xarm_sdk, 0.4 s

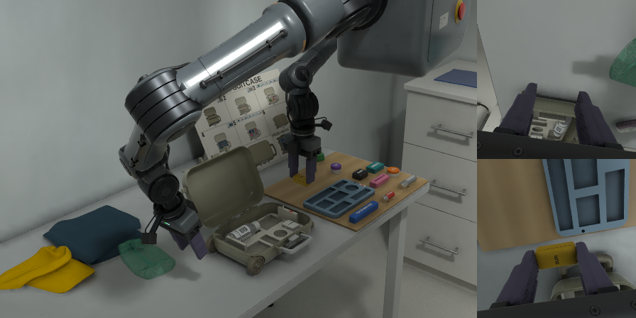R 325 -183 104, 0 0 -100, -98 18 0, 49. L 351 289 118, -6 -37 -93, 99 -17 0, 49. Base. Camera -423 1209 877, 52 -75 -41, -83 -56 -4
right.set_servo_cartesian([325.3, -183.5, 104.5, -179.7, 0.0, -100.3])
right.set_gripper_position(443)
left.set_servo_cartesian([350.6, 289.5, 117.6, -179.9, 22.0, 80.2])
left.set_gripper_position(446)
base.move(0.0, 0.0, 0.0)

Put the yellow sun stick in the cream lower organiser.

right.set_servo_cartesian([308.7, -74.0, 106.4, -179.8, 0.0, -99.8])
right.set_gripper_position(389)
left.set_servo_cartesian([350.5, 289.8, 117.5, -180.0, 22.0, 80.2])
base.move(-0.1, 0.1, 0.0)
